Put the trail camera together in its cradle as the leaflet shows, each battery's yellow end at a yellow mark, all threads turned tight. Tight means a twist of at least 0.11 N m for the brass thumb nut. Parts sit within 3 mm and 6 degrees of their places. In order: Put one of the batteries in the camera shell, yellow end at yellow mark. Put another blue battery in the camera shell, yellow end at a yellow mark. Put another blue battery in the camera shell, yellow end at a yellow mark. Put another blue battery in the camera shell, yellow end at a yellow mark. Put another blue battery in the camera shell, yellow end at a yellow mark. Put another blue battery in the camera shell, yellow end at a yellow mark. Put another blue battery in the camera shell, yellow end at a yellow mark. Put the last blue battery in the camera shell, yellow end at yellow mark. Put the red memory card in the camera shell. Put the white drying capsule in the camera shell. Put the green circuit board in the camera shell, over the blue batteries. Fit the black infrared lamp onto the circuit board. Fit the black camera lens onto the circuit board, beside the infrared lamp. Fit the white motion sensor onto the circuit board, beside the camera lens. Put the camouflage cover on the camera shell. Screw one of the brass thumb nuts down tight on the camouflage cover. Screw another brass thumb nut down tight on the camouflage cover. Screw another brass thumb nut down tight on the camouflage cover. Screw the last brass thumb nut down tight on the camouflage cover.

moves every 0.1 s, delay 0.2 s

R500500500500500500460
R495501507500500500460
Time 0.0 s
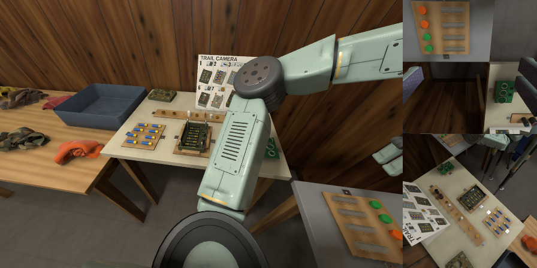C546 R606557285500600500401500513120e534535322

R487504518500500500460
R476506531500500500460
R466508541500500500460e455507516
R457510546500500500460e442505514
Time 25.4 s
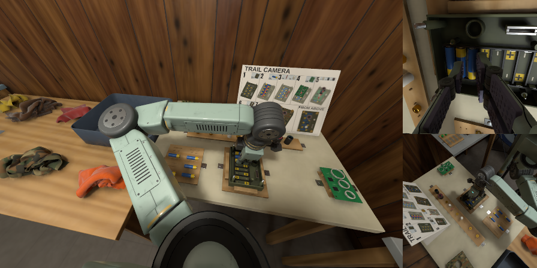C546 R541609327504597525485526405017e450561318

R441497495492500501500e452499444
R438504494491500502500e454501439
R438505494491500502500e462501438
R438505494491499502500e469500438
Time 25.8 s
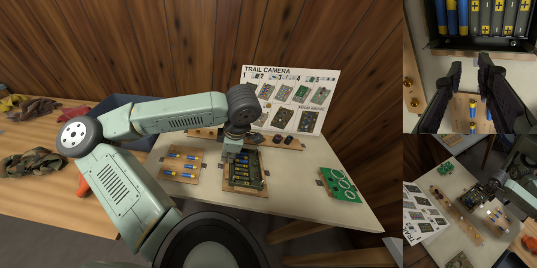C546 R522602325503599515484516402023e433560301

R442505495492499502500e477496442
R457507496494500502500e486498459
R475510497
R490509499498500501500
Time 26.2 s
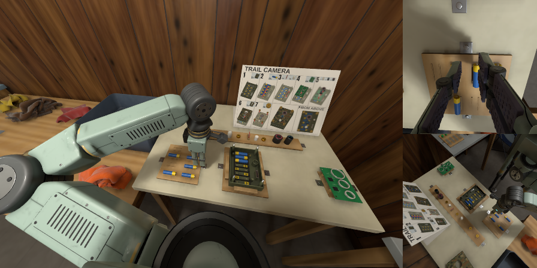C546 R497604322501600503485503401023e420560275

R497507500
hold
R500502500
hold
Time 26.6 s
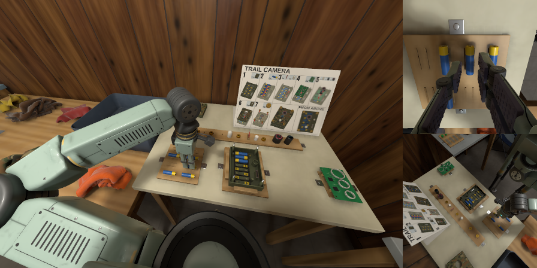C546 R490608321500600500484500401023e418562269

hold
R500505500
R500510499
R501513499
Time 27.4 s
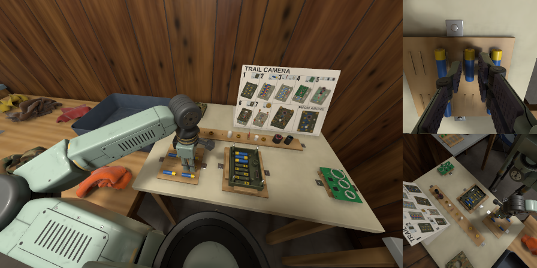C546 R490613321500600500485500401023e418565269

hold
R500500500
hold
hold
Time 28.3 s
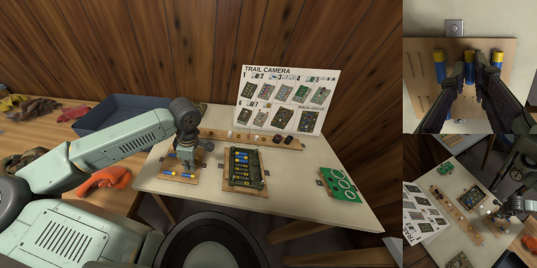C546 R490613321500600500485500401013e418565269

R543467488491500501500
R553474485489500502500
R557479484489500502500
R558482484490500501500
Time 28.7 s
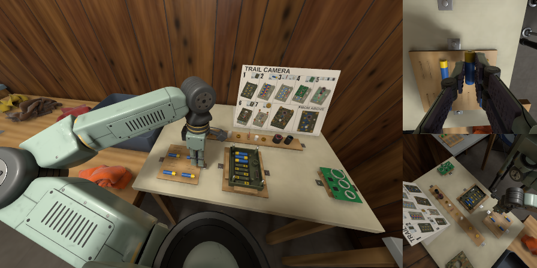C546 R501600318499600492485491402013e424553280

R559490484490500500500e545483548
R557501484490499501500e546499551
R545521487491499501500e537513544
R528539492492500500500e524520531
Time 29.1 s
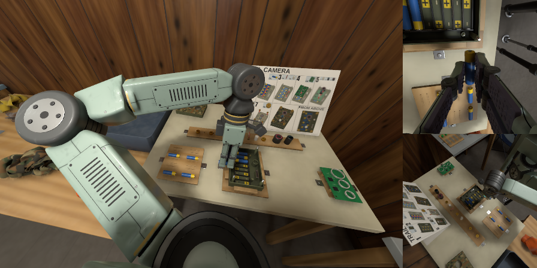C546 R525593312496597477485477404013e441541301

R513540496e510519517
R505531498
R501518500
R500510500500500500500
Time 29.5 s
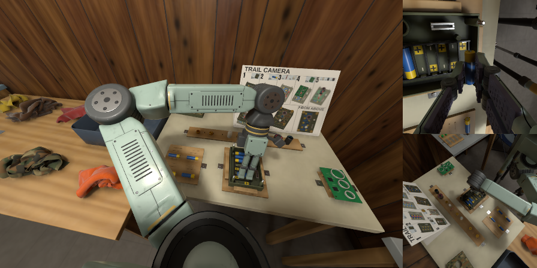C546 R539605308494594466486466407013e453547316

hold
R500502500
hold
hold
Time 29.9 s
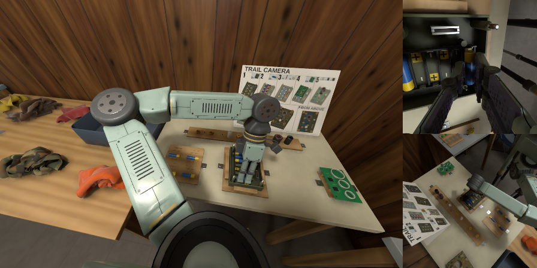C546 R539610308495594466486466407013e453550317

R499501500
R499502499
R499504499
R500505499
R500504500
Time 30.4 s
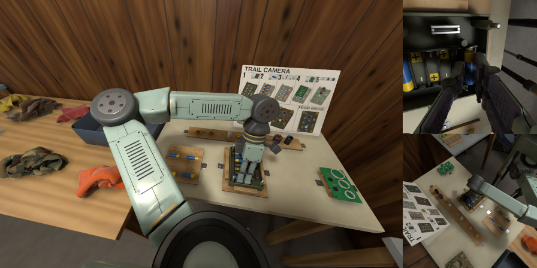C546 R539611308495594466486466407013e452550317

R500502500500500500510
R500501500500499500503
R500499500
R500491500500500500500
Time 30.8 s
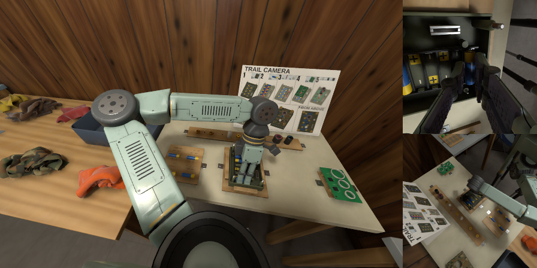C546 R539612308495594466486466407014e452551317

R499481500501498501500
R495469501503483506500e495486490
R489462502505467510507e490481482
R476464503507456513500e479482472
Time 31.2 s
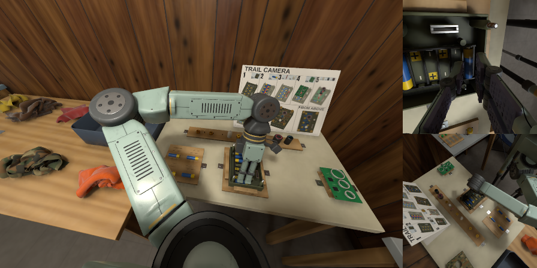C546 R538608308495594467487466407017e452549316

R465471504508451514500e470490466
R456480504508449513500e465490455
R452488505507447513500e464494451
R451494505507448512500e468493446
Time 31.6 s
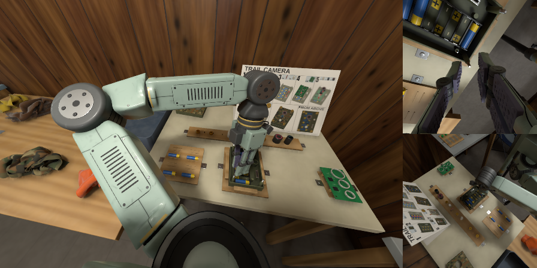C546 R529594309496596473546478414023e444542305

R451497506507447510500e471497445
R450498505507447509500e474500444
R450499505507448508500e478509450
R450501506506448507500e483507448
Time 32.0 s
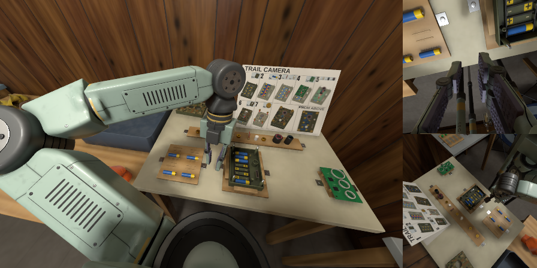C546 R509590311498598482596497471023e430540282

R451502506506447506500e490498444
R452507505506447505500e492502448
R455515505506447504500e493510456
R464527505506448503500e496508461
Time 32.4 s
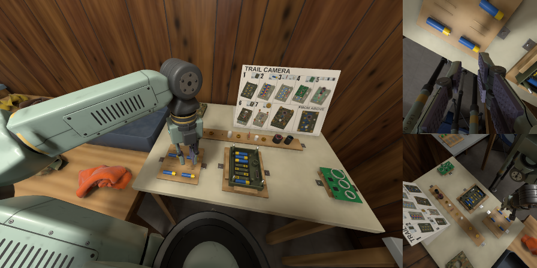C546 R488590313500599490588505547023e422542258

R473534503506451502500
R486532501504466501500
R496525501502483500500
R499517501
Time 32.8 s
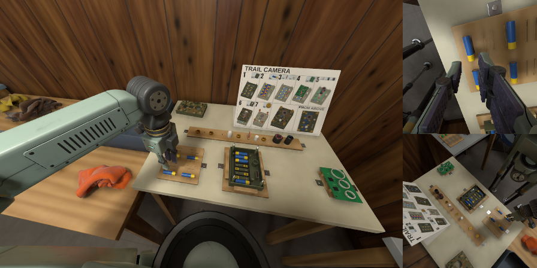C546 R472600314500600498531502595023e421544241

R500510500
R500504500501500500500
hold
hold
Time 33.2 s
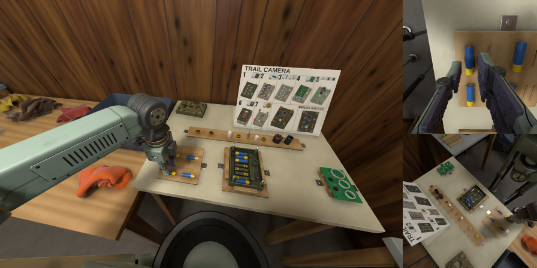C546 R470608315500600500516500599023e421545239

hold
R501505500
R501511500
R500513500
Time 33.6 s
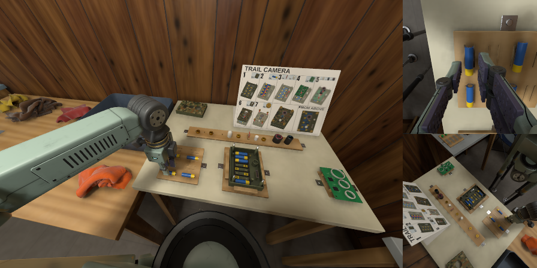C546 R470608315500600500516500599023e421546239

R500512500
R500509500
R500505500500499500485
hold
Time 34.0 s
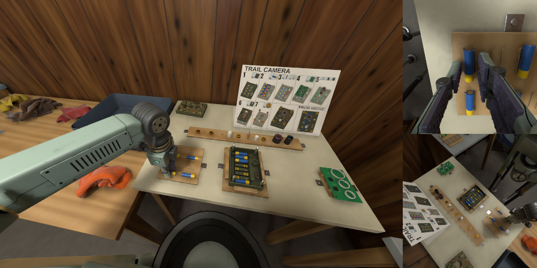C546 R471614315500600500516500599024e420547240

R500501500
hold
hold
hold
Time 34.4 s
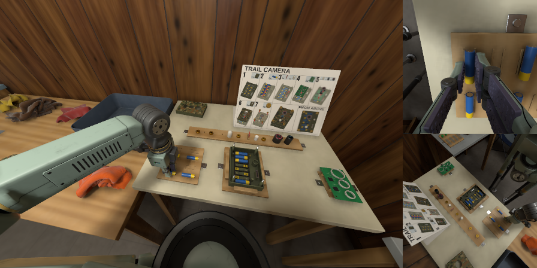C546 R471615315500600500515500599014e420548240

R500499500500501501494
R500491499500504501500
R502480499499511500500
R510469499497528499500
R521463499496545500500e498502528
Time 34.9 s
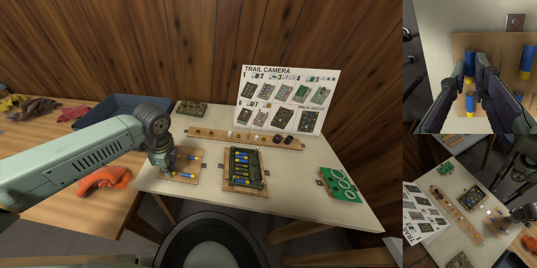C546 R471613315499600500517500598013e420547240

R535467499495555499500
R545477498494557498500
R551484497494558497500
R553490497494558496500
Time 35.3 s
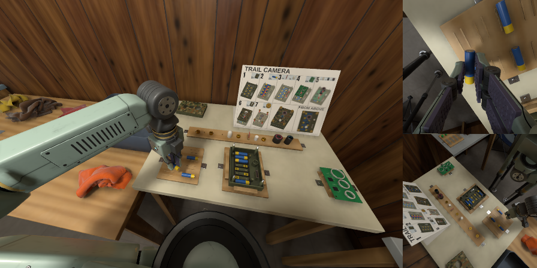C546 R479600314499600496567504574013e420547250

R554493496494558494500
R555495496493559493500e525502566
R554496497493557492500e531500562
R554497497494557491500e537508564
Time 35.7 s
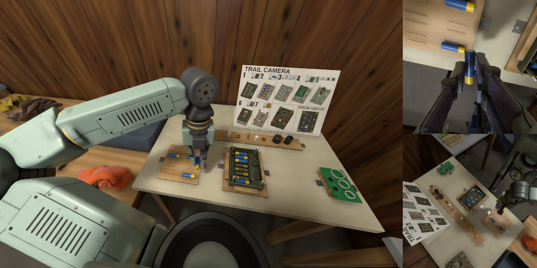C546 R501594313498599489600502497013e424549278

R554501497494558490500e541506558
R552508497494556489500e543510552
R545521497493555488500e537515542
R535532498493552488500e530527535
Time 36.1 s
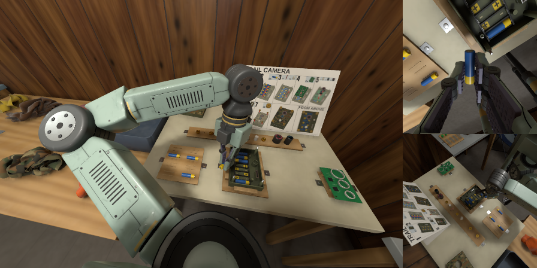C546 R524593312496598481563488423013e439550304

R519533498495538490500e517532522
R508529499498522494500
R501520500500510497500
R500511500
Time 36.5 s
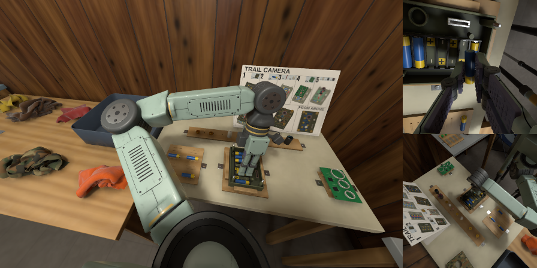C546 R539604311495597474494474404013e453560320

R499504500
hold
hold
hold
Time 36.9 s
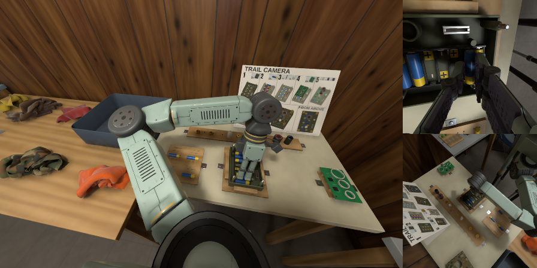C546 R539610311496597475485474405013e453565321

R500501501
R500502501
R500504500
R499506500
R499505500
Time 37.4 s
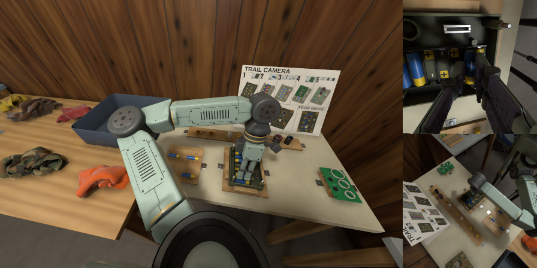C546 R539611311496597475485474404013e453565321

R500503500500500499510
R500501500500501500503
R500498500
R500489500500500500500
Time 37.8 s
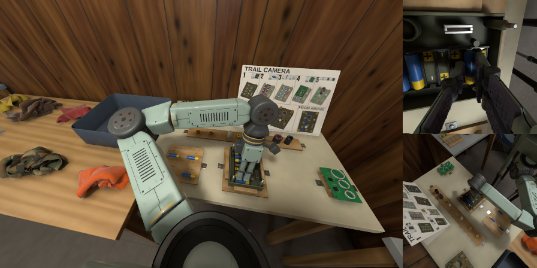C546 R539613311496597475485474404014e452566321

R499476500e498477494
R492460500502500499500e492461484
R483452501505500499507
R462466501507500499500e466475461
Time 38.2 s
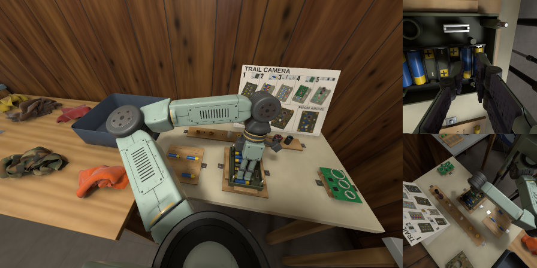C546 R539608311496597475485474405017e452562320

R444489502507500499500e449493446
R434507502508499499500e443502432
R434517502508500499500e448503422
R434522502508500499500e455509417
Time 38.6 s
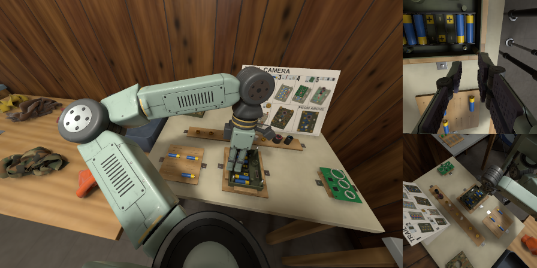C546 R524594312498599484484484403023e439551304

R437523501508500499500e467510416
R451520501507500500500e479512435
R469517500505500501500e489514461
R486513501e495510484
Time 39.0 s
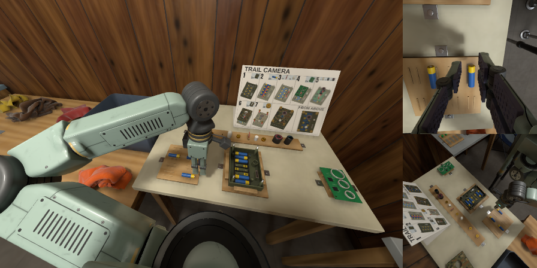C546 R497602312500600496485496401024e420555270

R495509501
R500505501500500500500
hold
R500500500
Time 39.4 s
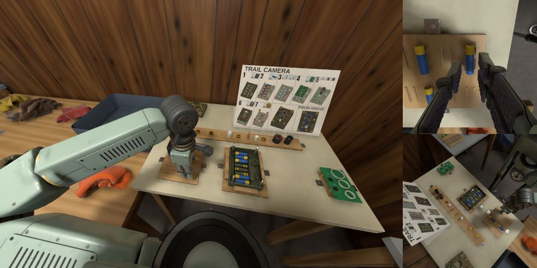C546 R488608312500600500485500401024e417560259

hold
R500501500
R501505499
R501510499
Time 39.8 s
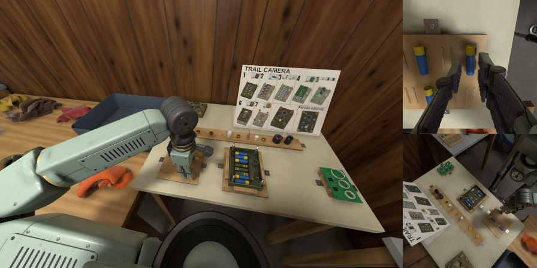C546 R489608312500600500485500401024e417560259

R500513499
R500513500
R500509500
R500505500500500500485
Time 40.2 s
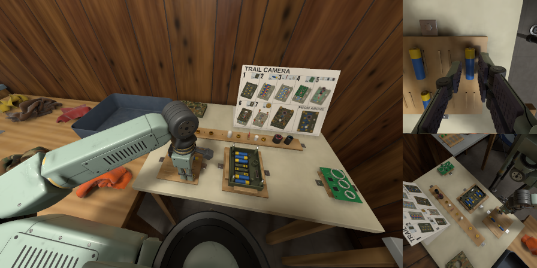C546 R489612312500600500485500401024e416562259

hold
hold
hold
hold
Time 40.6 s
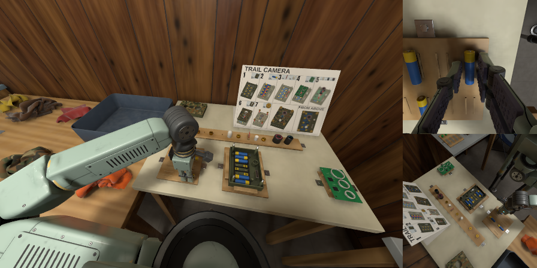C546 R489615312500600500485500401020e416563259

hold
R500498500500500500494
R501491500
R506483501499500500500
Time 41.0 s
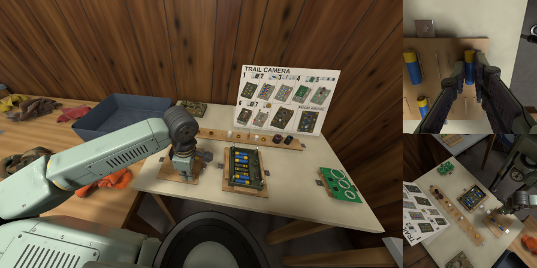C546 R489615312500600500485500401013e416563259

R524479502496500501500
R544480503493500501500
R556482504492500502500
R561482503492500501500
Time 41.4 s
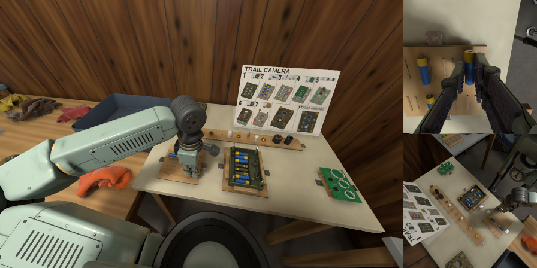C545 R496608313499600496485496401013e418558265

R561484503493500500500e545477563
R562487504492500500500e548493565
R559500504492500500500e549501559
R553514503493500501500
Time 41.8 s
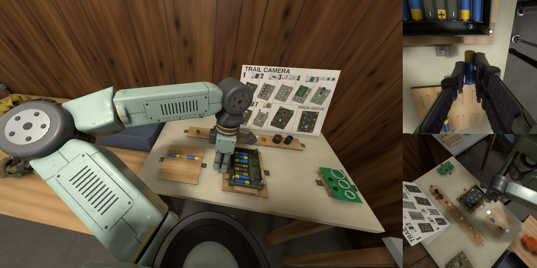C546 R521600314497599485485485402013e434544294

R534522501495500500500
R515524501497499500500
R503519501499499499500
R500511500
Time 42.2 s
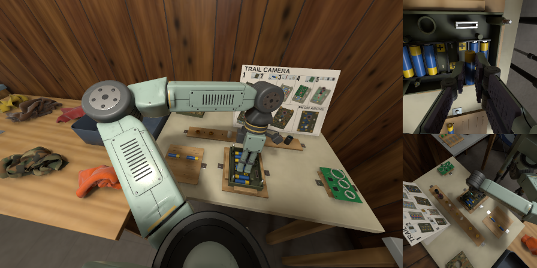C546 R539606315495597475485475404013e453544314

hold
hold
R500500500
hold
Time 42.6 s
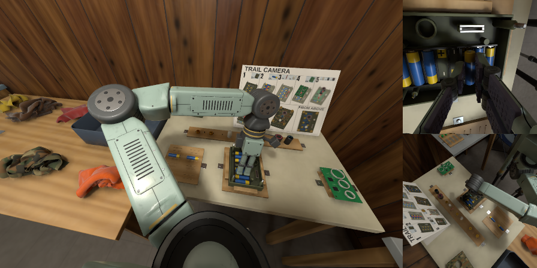C546 R540610316496597475486475404013e453547316

hold
R500501500500501500500
R500502500
R500504500
R500506500
R500505500
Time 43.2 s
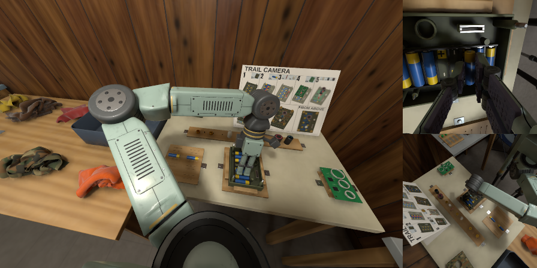C546 R540611316496597475485474405013e453547316

R500503500500500500510
R500501500500500500504
R500499500
R500492501500497501500
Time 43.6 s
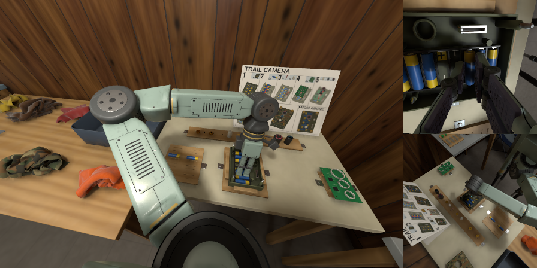C546 R540612316496597475485474405015e453548316

R497484502501490502500e497499497
R485480504503474506500e486495487
R471482508505457510506e475496477
R461489511506448511500e469492467
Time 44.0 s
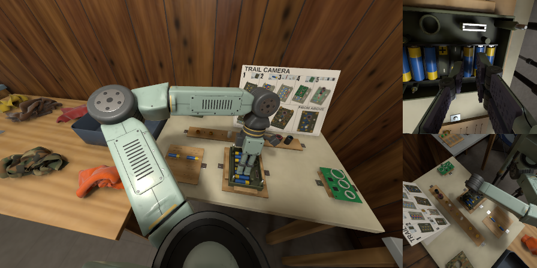C546 R539608316496597475495475403017e453548316

R458497513507445511500e467498465
R456500514506444510500e469501464
R456501513506444509500e471502463
R456501513506444509500e476494460
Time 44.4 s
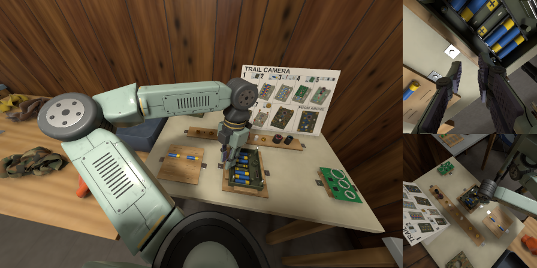C546 R522604321498598482567488427023e440545303

R455501513506443508500e478499461
R456500513505444507500e481497461
R456501513505444505500e482505464
R456501513505444505500e485502464
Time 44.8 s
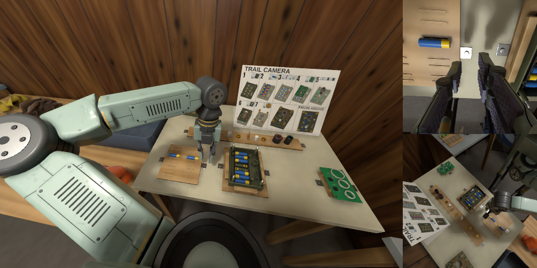C546 R503604326499599489600501501023e429546286

R456501513505443504500e489498464
R456500514505443503500e490503469
R459501512505447502500e492503472
R468504509504458501500e496498478
